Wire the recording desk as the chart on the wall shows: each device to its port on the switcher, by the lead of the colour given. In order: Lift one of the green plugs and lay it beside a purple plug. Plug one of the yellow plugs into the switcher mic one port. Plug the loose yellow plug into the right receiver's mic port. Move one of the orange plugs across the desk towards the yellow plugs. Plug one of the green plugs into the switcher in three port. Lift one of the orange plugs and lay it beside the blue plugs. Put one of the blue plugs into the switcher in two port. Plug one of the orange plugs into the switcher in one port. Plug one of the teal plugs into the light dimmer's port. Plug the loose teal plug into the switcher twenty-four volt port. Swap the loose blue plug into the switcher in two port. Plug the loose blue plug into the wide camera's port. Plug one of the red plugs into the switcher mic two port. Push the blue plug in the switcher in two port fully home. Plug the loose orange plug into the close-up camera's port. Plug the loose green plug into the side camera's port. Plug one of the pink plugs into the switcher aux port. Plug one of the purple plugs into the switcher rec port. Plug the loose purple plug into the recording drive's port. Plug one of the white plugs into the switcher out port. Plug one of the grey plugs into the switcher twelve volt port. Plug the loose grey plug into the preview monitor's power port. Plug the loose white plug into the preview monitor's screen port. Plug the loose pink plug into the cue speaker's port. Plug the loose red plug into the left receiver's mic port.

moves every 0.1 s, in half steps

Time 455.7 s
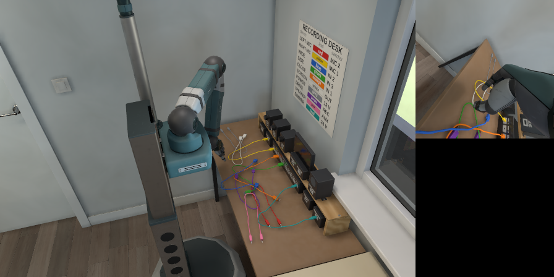C537 R496783578537593501493501600019t515523624i516571626m506543574e492648574

B510500500
B513500498
B526500497
B541500495
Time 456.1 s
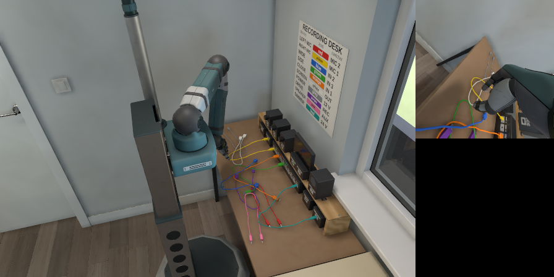C537 R502782579538593502493501600019t515523624i516571626m506543574e499648576

B553500493
B559500493
B560500493
B556500493
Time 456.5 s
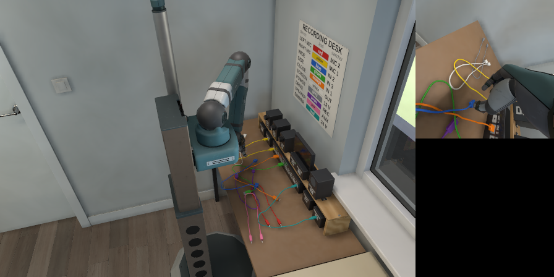C537 R524782583537593501494501600019t515523624i516571626m506543574e524648581

B548500493
B537500495
B522500497
hold
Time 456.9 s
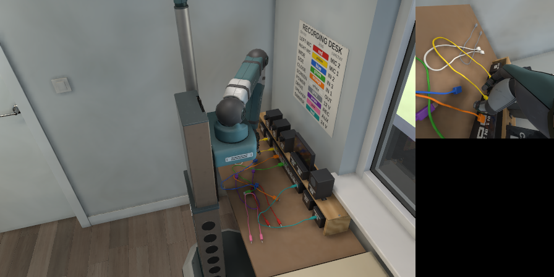C537 R544783587537593500496501600019t515523624i516571626m506543574e541648584

hold
hold
hold
hold
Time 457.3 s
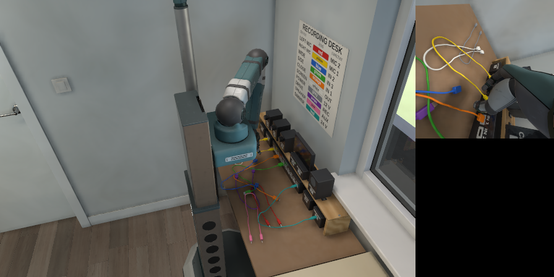C537 R544782587537593500496501600019t515523624i516571626m506543574e541648584

hold
hold
hold
hold
